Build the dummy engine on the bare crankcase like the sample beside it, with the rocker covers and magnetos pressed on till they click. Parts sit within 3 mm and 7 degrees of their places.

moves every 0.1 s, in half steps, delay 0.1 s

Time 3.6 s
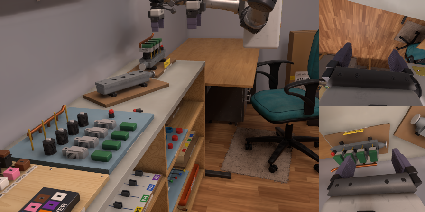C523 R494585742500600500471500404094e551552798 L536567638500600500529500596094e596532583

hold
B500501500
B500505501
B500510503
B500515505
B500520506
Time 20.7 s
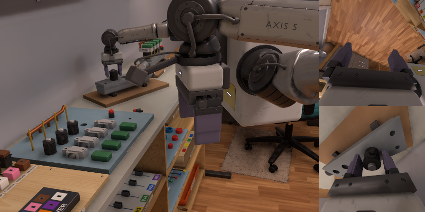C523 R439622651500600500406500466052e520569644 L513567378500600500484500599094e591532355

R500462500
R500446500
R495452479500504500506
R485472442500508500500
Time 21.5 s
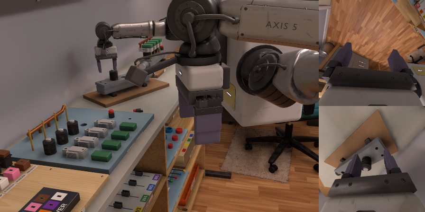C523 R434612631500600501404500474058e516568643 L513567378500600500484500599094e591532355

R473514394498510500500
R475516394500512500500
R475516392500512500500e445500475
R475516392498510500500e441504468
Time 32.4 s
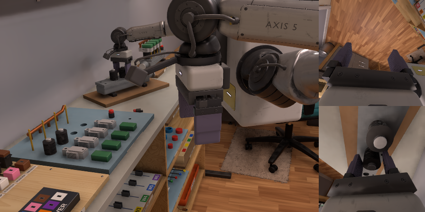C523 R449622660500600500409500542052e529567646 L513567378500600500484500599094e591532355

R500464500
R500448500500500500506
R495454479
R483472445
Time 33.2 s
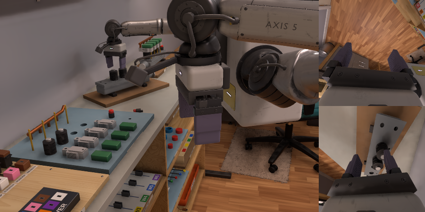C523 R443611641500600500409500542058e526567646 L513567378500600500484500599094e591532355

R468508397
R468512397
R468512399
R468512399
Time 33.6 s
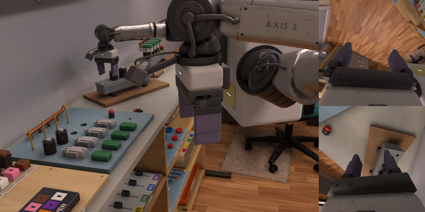C523 R436613618500600500409500542058e516570643 L513567378500600500484500599094e591532355

R468512397e439510474
R468512397e437508470
R468512399
R470512400
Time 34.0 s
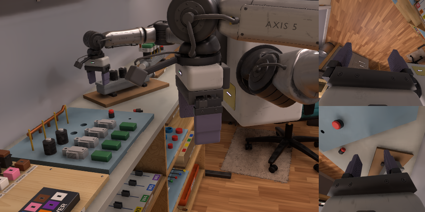C523 R430615596500600500409500543058e503572637 L513567378500600500484500599094e591532355

R470512398
R468512397
R468512397
R468512399
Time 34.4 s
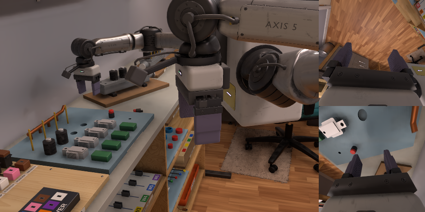C523 R423618573500600500409500542058e488576627 L513567378500600500484500599094e591532355

R468512399
R468512397e438508430
R468512397e441502426
R470512400e445506423
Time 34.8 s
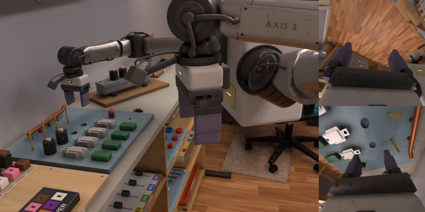C523 R416621551500600500409500542058e473579612 L513567378500600500484500599094e591532355

R472512404
R473512410
R475510422
R482508437
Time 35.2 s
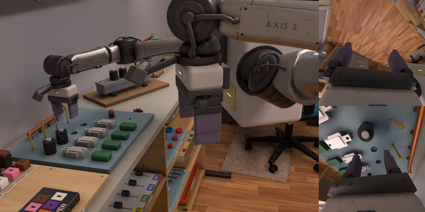C523 R410623530500600500409500542058e463581595 L513567378500600500484500599094e591533355

R487506456
R492504471
R494502483
hold
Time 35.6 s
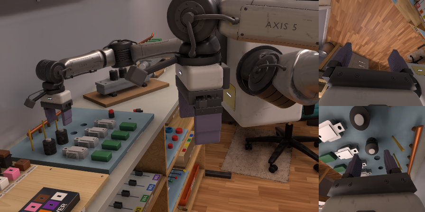C523 R407625521500600500409500542058e459582585 L513567378500600500484500599094e591533355

hold
hold
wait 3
R502510500500502500496
R502522500
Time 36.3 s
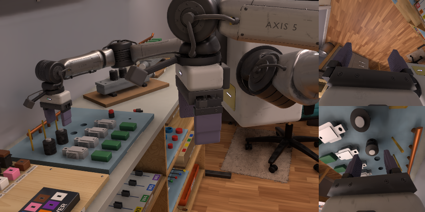C523 R407625521500600500409500542058e458582584 L513567378500600500484500599094e591533355

R500534502
R500540502
R500542500
R500540500
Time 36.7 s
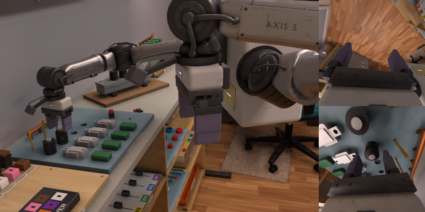C523 R407631521500600500410500543054e459585584 L513567378500600500484500599094e591533355

R500530500
R500520500
hold
hold
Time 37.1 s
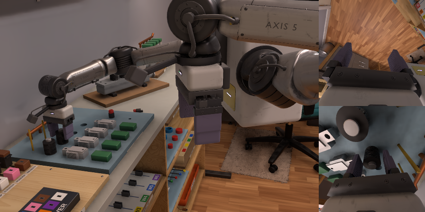C523 R407638521500600500410500543054e460588584 L513567378500600500484500599094e591533355

R500500500502500500460
R500500500502500500460
R500500500500500500460
hold
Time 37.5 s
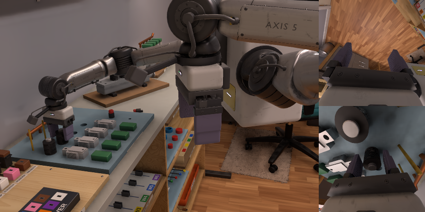C523 R407639521500600501410500543054e459588584 L513567378500600500484500599094e591533355

R500500500500500500460
R500500500500500500460
hold
hold
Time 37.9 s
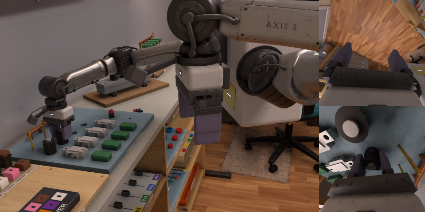C523 R407638521500600500410500543039e459588584 L513567378500600500484500599094e591533355

R500498500
R500488500
R500474502
R504466513
R510464530
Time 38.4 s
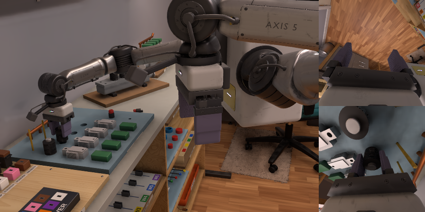C523 R408635521500600500410500543039e459587584 L513567378500600500484500599094e591533355

R519468555
R527476578
R533480591
R534480595
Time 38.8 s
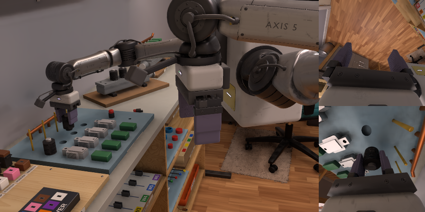C523 R412628535500600500410499543039e463584595 L513567378500600500484500599094e591533355

R534480597
R534480597
R534478597
R534478597
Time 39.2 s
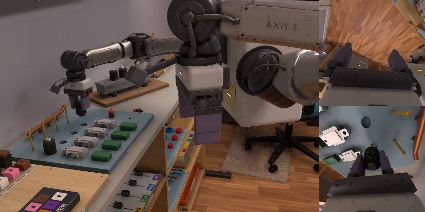C523 R420624556500600500410500543039e475581613 L513567378500600500484500599094e591533355

R534478597
R534478597
R534480597
R534480597
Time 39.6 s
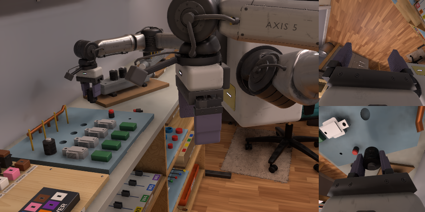C523 R427619578500600500410500543039e489577628 L513567378500600500484500599094e591533355

R534478597
R534478597
R534480597
R534480597
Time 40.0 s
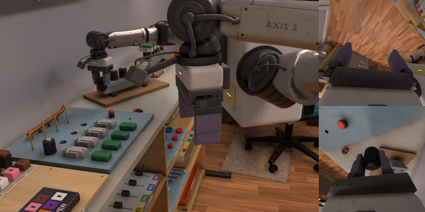C523 R435614599500600500410500543039e504573638 L513567378500600500484500599094e591533355

R534478597
R534478597
R534478597
R534478595
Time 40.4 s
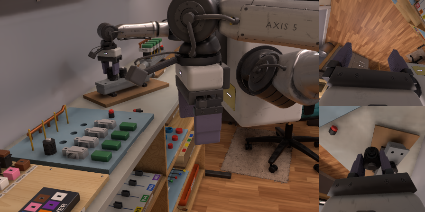C523 R443609624500600500410500543039e522568645 L513567378500600500484500599094e591533355

R534480595
R534480597
R534480597
R534482597
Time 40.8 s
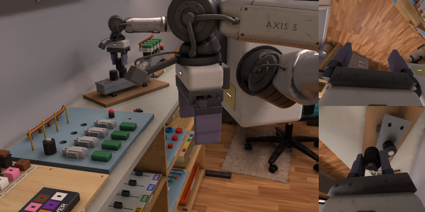C523 R450605642500600500410500543039e530566647 L513567378500600500484500599094e591533355

R534490597
R534498595
R530520580e518504502 Le500498500
R523540561
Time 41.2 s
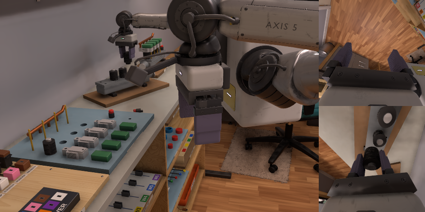C523 R457604663500600500410500543039e537563647 L513567378500600500484500599094e591533355

R510552533
R504552513
R500538502
R500524500
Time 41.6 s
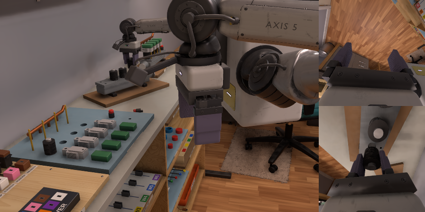C523 R460614670500600500410500543039e538564648 L513567378500600500484500599094e591532355

R498512500
hold
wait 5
R500502500
R500506500
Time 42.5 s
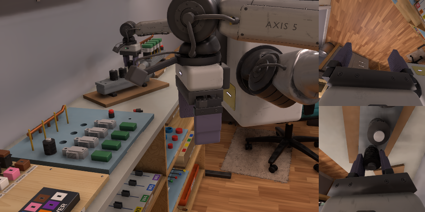C523 R459617670500600500410500543039e538565648 L513567378500600500484500599094e591532355

R500510500
R500510500
R500510500
R500510500
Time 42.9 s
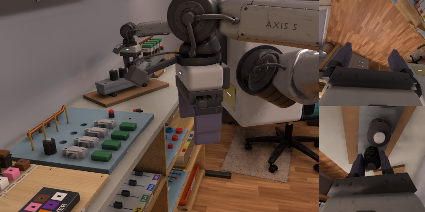C523 R459619670500600501410500543039e538565648 L513567378500600500484500599094e591532355

R500512500
R500512500
R500510498
R500510498
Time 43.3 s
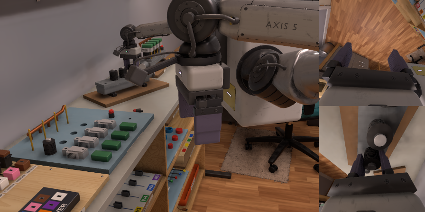C523 R459621670500600500410500543039e538565647 L513567378500600500484500599094e591532355

R500508500
hold
hold
R500500500
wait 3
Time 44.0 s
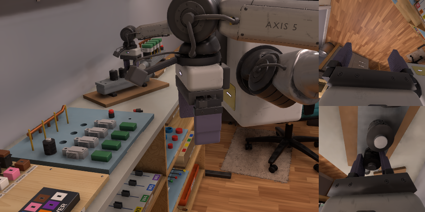C523 R459622670500600501410500543039e537565647 L513567378500600500484500599094e591532355

R500500500500500500513
hold
hold
hold
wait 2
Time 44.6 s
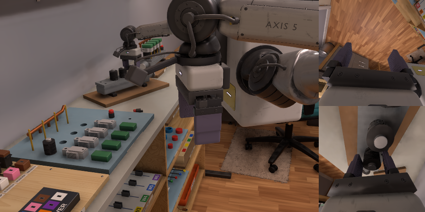C523 R459622670500600501410500543052e537565647 L513567378500600500484500599094e591532355

R500496500
R500486500
R500472500
R500456500
R495450489500500500506
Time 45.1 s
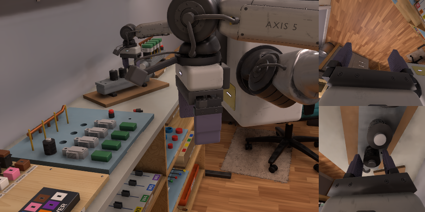C523 R459619670500600501410500543052e538564648 L513567378500600500484500599094e591532355

R487462462
R478478435
R470492414
R466500403
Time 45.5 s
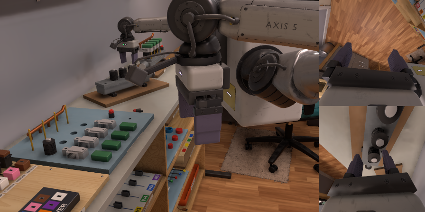C523 R457611662500600501410500543056e537564647 L513567378500600500484500599094e591532355

R464502401
R464504401
R464504401
R464506401
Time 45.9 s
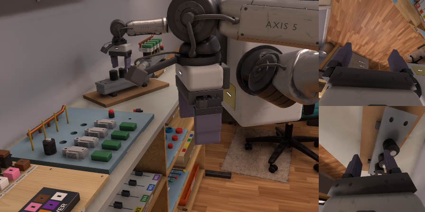C523 R449611640500600501410500543058e531566647 L513567378500600500484500599094e591532355

R466508401
R466510401
R466512401
R464512401e436514480
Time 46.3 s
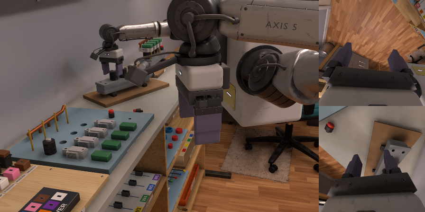C523 R442612618500600501410500543058e519569644 L513567378500600500484500599094e591532355

R464510401
R464508401
R466510401
R466510401
